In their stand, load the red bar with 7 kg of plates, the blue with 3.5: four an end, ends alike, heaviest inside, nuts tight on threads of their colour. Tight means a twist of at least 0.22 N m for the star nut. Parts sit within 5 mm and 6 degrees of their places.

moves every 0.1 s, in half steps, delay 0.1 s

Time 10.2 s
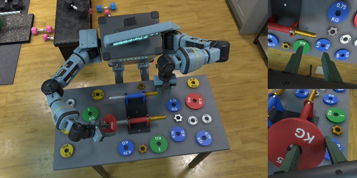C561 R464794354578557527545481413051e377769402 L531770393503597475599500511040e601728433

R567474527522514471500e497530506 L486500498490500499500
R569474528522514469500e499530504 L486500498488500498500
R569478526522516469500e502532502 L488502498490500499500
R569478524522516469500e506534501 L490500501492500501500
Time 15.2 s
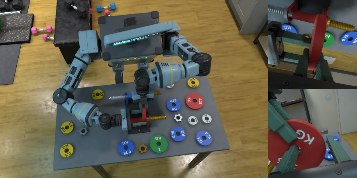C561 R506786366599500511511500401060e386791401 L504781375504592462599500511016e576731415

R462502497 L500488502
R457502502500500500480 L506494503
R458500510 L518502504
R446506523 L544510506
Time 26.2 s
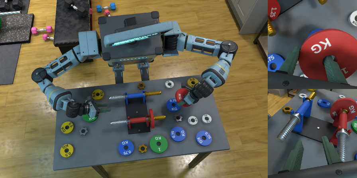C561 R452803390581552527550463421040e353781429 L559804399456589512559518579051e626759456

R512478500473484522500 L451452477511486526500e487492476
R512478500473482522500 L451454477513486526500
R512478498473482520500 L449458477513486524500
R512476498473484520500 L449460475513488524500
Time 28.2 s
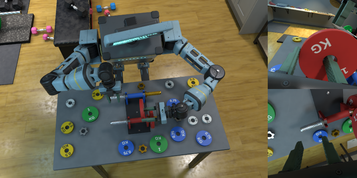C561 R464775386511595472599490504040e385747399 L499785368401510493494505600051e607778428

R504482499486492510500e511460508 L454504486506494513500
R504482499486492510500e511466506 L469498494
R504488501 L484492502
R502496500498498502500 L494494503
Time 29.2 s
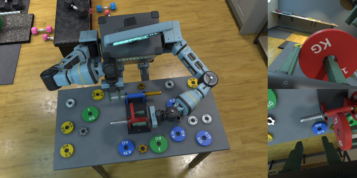C561 R465770385504592461599500511040e388738400 L487787364401502489489501599051e599784423

hold
R500498502
hold
hold
R517498496
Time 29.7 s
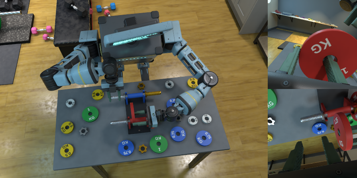C561 R465770385504592461599500511040e388738401 L488787365401501489489501599051e600785423

R538496487
R566492477
R587490470 L500496500504500503500
R588500466
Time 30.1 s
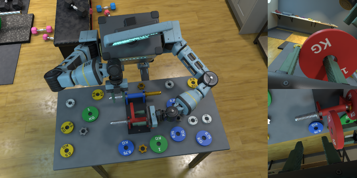C561 R473769382504592462599500511040e396737398 L487787365401501489489501599051e600785423

R571514465e567500485
R542532472e536512489 L500494502
R515546476e509520491
R503546480e499524492
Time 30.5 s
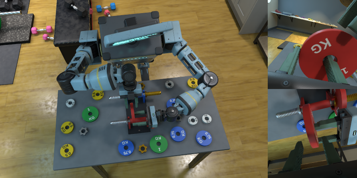C561 R489774374504592462599500511040e411738393 L488787365401501489489500599051e600785423

R500536486
R499522494
hold
L500494502503500505500
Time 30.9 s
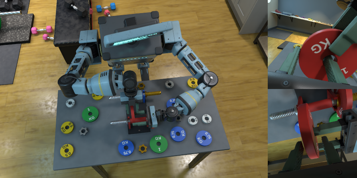C561 R489780371504592462599500511040e410741392 L487787365401501489489500599051e600785423

R500498502500500500460
hold
hold
hold
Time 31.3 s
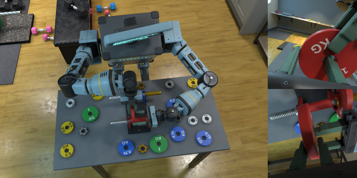C561 R489780371504592462599500511016e410741392 L487786365401500489489500599051e600786423

hold
hold
L500498500500500498510
L500498500500500498509
hold
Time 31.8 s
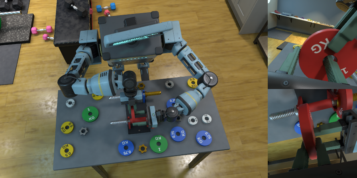C561 R489780371505592461599500512016e410742392 L487786365401500489489500599055e599785423

L500500502
R502492500 L504500503
R502488500 L512500504
L524500505
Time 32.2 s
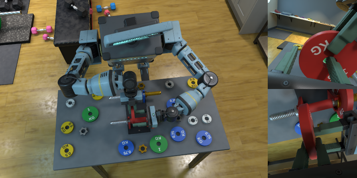C561 R489781371504592462599500511016e410742392 L488786365401501489489500599060e600785423

L538502505
R494494503 L541506510500500500480
R480502501 L538510519
R458508498 L546516533
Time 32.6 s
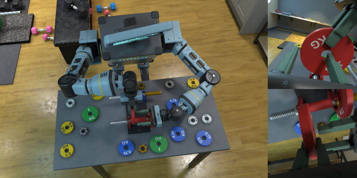C561 R488781371504592462599500511016e410742392 L495787366401500489489500599051e604785427

R430508494 L564526545
R412504494 L577534555
R404500493 L583534560e554504578
R404504493 L585536560e550498580
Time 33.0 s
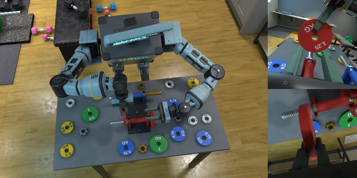C561 R475784370505592462599500511016e396746395 L508792375401500489489500599040e614788439

R406512493 L583538560e543496581
R420532495 L583540560
R436556495 L585542558
R460572499 L583542558
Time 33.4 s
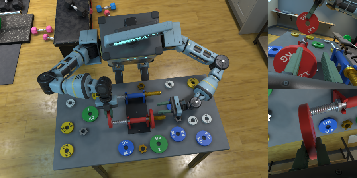C561 R454789368505592461599500511016e377751403 L527800388401500488488500599040e624787457

R482574502 L581542558
R501560504e494520501 L568536548
R511540506e505508495 L550526535
R512516504e507508493 L530516520
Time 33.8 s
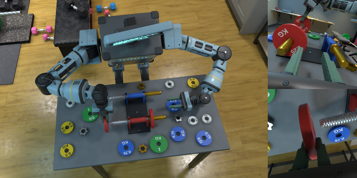C561 R449807367504592461599500511016e372760405 L545810400401500488488500599040e629783474

R506502503e503506496
Re500494500 L502500502
hold
hold
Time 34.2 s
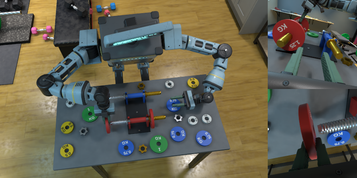C561 R451809367504592462599500511016e373761405 L548811402401500489489500599040e630782474

hold
L500500500
L500502500
hold
hold
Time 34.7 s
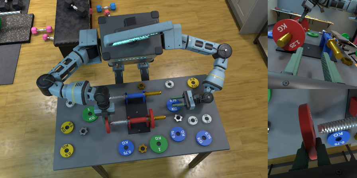C561 R451809367504592462599500511016e373761405 L548811402401500489489500599040e630782474

hold
R508492503
R516492504
R520492505
R518492504
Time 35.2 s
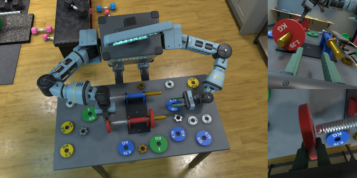C561 R452809368504592462599500511016e375761404 L547812402401500489489500599040e629782474

R510492503
hold
hold
hold
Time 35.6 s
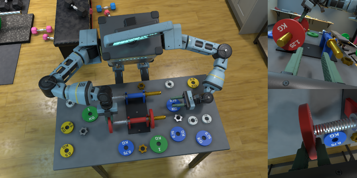C561 R454809368504592461599500511016e377761402 L547812402401500489489500599040e629782474

R514492504
R527492506
R549492509
R565490511
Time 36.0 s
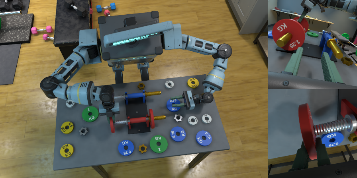C561 R460809368504592462599500511016e382760399 L547812402401500489489500599040e629782474

R573490512
R569492512
R551492509
R531492506
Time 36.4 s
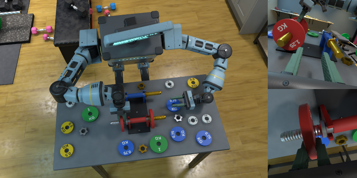C561 R474809370504592462599500511016e393760394 L548812402401500489489500599040e630782474

R514492504
hold
hold
hold
R502492502500498498512
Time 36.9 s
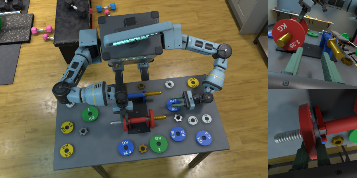C561 R476809370504592462599501511016e397760392 L547812402401500489489500599040e629782474

hold
R499498504500500500500
hold
R498496500 L497496494501500496540
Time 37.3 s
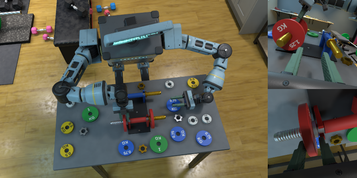C561 R476808371505592461599500511028e397760392 L548812402401500489489500599040e630782474

R498480500 L490490484500502488540
R496462501 L485486478498504482540
R494444501502504500500 L482482469499506476540
R481448505504512499500 L481480463498506471540
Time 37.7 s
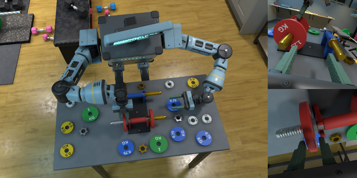C561 R476802371504592462599500511028e396756393 L545809398401510491491502600077e629781470

R462474511506522497500e472482512 L478480457496506467500e499494478
R448498513509528495540e461494517 L476480456497506465500e490478444
R445508515509530495540 L476482454497506465500
R445512515511532495540 L476482452497506463500
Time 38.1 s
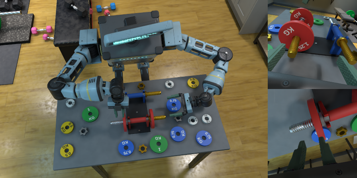C561 R467797373501594466600497494038e389754396 L540806389406534495497505600110e627778458

R447512515511532495540 L476484454497506463500
R447514517509532495540 L478492457497508463500
R449514517509530495536 L478494455497508463500
R449514517511530495500 L478496455497506465500
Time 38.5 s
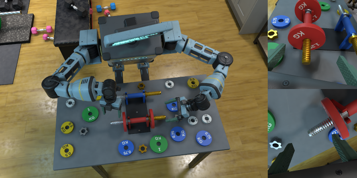C561 R455800377497596473595494470095e380757400 L535803379419559499505508600110e620772443

R449516519511530495500 L480498455497506465500
R451516519509530495500 L480502457497506463500
R453516520509532495500 L480504455497508463500
R455516522509532495500 L480510455497508465500e442464439
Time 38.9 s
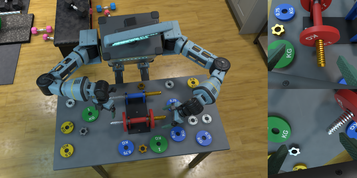C561 R446803380496598480587494451110e373759405 L531803371435576501511508599110e612766432

R455518522511530495500e461506535 L480514455497506465500e437460443
R457520522511530495500 L480516455497506463500e431468446
R458520525509530495500 L480520453495508463500e426472449
R460524527509530495500 L482528453497508463500e422480453
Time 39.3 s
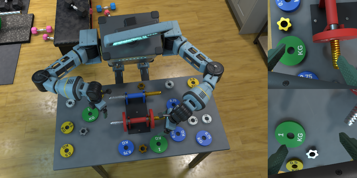C561 R436807385496599488572495431110e364761412 L526805361458591502518506598110e598759419

R464526529509530495500 L482528453497506465500
R465530532511530495500 L480532455495506465500
R467532532511530495500 L482538455495508465500
R474532525507524495500 L485538462498506471500
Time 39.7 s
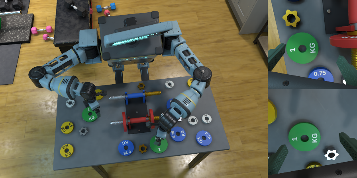C561 R427814393498600498552499414110e355765423 L522813349488599501526502597110e575756407

R486530514505514497500 L491536477498502482500
R493520507 L495526489497502490500
R498508502500502500500
L500500498
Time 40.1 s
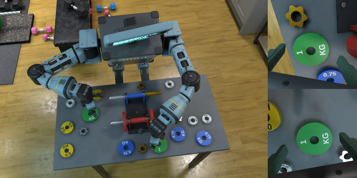C561 R424819395500600500543500410110e353767426 L520820345500600500529500596110e567758405

R500500500
hold
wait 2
R500500498
hold
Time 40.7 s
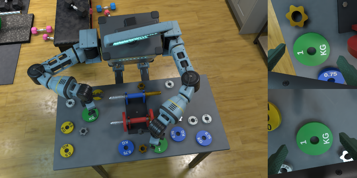C561 R424819395500600500543500410110e353767426 L520820344500600500529500596110e567758405

hold
hold
R492514497504500503500 L508514499498500502500
R485532492508502503500 L518532500494502503500
R478550485510504503500 L528550500490502503500
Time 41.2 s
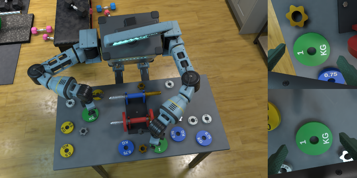C561 R423820395499600501543501410110e353767426 L520820344500600499529501596110e568758405

R474558484509504505500 L533560498490502503500
R481550491507502505500 L522550499494502503500
R492534497 L506534499
R497520504 L499520496
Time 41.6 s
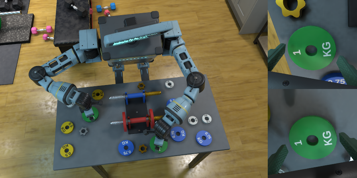C561 R418832392496600508541509409110e354771426 L526832344497600493530508595110e576763407

R497512508498500498500 L497514494500500498500
R497512506494500497500 L499512494505500497500
R499514506490500497500 L498514498508500497500
R499516506490500497500 L498514498510500497500
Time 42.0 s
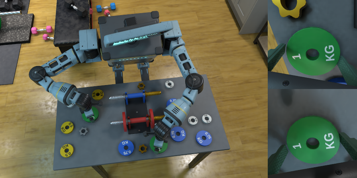C561 R418835393498600506541507409110e353772427 L526836343498600494530506595110e573766406

R497514506494500497500 L498512498508500497500
R497508506498500498500 L498506498504500499500
hold
L498502498
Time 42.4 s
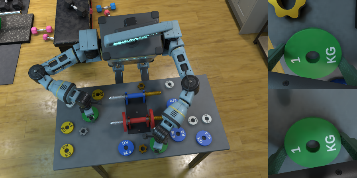C561 R418837393500600499541499409110e351773430 L526838343500600501530499595110e569768405

R499502504502500500460 L498502498498500500460
R499502504502500500460 L498502498500500500460
R499502504502500500460 L498502498500500500490
R497502506502500500490 L500502500500500500490
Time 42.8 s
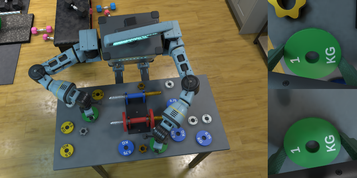C561 R418838393500600499541499409108e351773430 L526838343500600500530500595108e569768405

R497502506502500500490 L500502500500500500490
R497502504502500500490
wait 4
R499484504e500486498 L500482500
R500468502504500499500 L502464502500500502500
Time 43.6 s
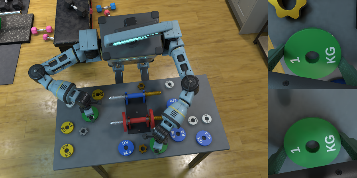C561 R418837393500600500541500409108e351772430 L526837343500600501530499595108e569768405

R511458491504502486500 L509442509500498516500
R524456487506506473500 L517430521502494529500
R529464482509506465500 L525436526503492535500
R527474480509506465500 L524448528503492539500
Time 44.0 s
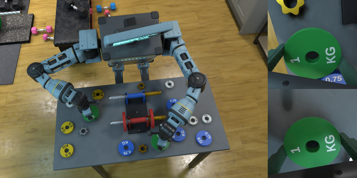C561 R421830391515599504538498408108e350770432 L528827346486599502527502596108e577764407

R525480481509506465500 L524460528503492539500e577504539
R527480481509506465500 L522458527503492537500e569506542
R527482483509506465500 L522458529503492537500e563512541
R527482481509506465500 L522462529503492539500e559518540
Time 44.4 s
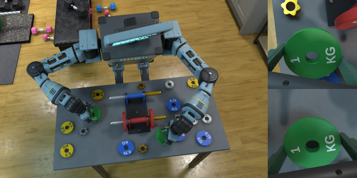C561 R427827387541591510534496406108e349770434 L533819351459591502520507598108e594765416

R525482483511506465500 L520466529505492539500e555522544
R525480481509506465500 L520464529503492537500e550522545
R525482481509506465500 L520468529503492537500e546524547
R525482483509506465500 L518474531503492537500e542526546
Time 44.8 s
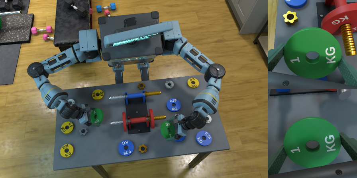C561 R434824382566573514527494404108e349773433 L538812358432574501511509599108e608772428

R525482481509506463500 L516476530503492539500e538528546
R523482481511506463500 L516478532505492539500e534530547
R523480481511506465500 L516482532505492537500e530530547
R523478483509506465500 L514486532503494537500e526530546
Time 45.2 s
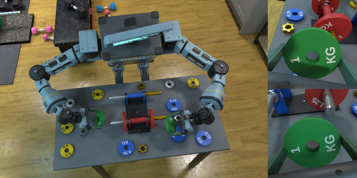C561 R438821378582554516522495403108e350776432 L542808364416554498503508600108e615776436

R525480483509506463500 L511492534503494537500e524532548
R525480481511506463500 L509498536503492539500e520536547
R525480481511506463500 L505508537503492539500e516536545
R525480481509506465500 L501514538503492537500
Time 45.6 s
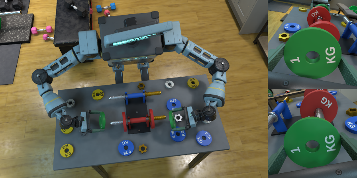C561 R444817372596526514516497401108e354783429 L544808372404526493494505600108e621786449

R529482482509506465500 L495520538505494537500
R530484484509506467500 L489524537503494535500
R532492490508504475500 L479522523503496525500
R529498498504500486500 L472514512502498514500
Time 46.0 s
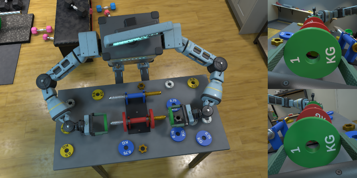C561 R450815369599504511511499401108e357789426 L543814378401504489489501599108e622792455

R518498502501500494500 L479504505
R506496503
hold
hold
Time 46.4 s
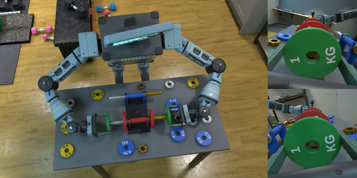C561 R453816369599501511511500401108e359792425 L539815379401501489489500599108e620796455

hold
hold
R500494502501500496500
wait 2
R500494502
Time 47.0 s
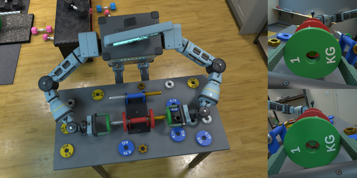C561 R453816369599500511511500401108e359792425 L539815379401501489489499599108e620796455

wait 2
R508498503 L490498501497500504500
R520500505 L478500501
R535498507 L466500499500500502500
R547494509 L458496496
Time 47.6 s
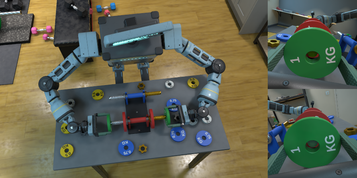C561 R456816369599500511511500401108e360793424 L536816379401500489489500599108e619797454

R563494509e521508477 L436494493
R573496510 L420494493e477512464
R559496510 L432496495
R537494507 L456494498
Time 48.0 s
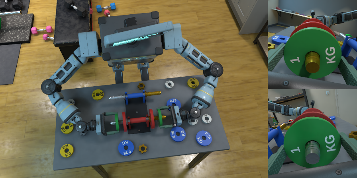C561 R470816371599500511511500401108e365795419 L522816377401500489489500599108e615800448

R518494504 L480494499
L494496501
L496496501
hold
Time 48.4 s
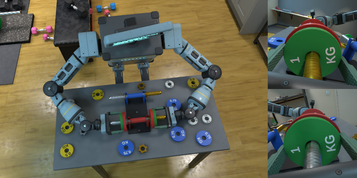C561 R473816371599500511511500401108e366796418 L518816377401500489489500599108e614801447

R502498502500498500510 L496498501500500500510
hold
R498504502 L500502502
R482506502 L514504504
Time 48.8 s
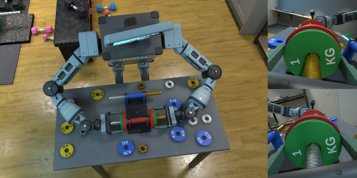C561 R473815371599500511512500401110e366796418 L518815377401500489489500599110e614800447

R460504497499500504500 L534504503501500496500
R439496492494496515500 L553504495502500484500
R423490487489492525500 L562504486504500472500
R426490484488492531500 L563506480505498466500
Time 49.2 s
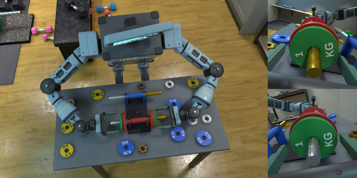C561 R461814370598510514515497401110e361790421 L528816376401511489489500599110e618795449

R436490483487490535500 L558506478505500464500
R446488478487490537500 L554504477505500462500
R455490474487490535500 L552504477505500462500
R468494471485490534500e509460479 L549504479505500464500e504452486
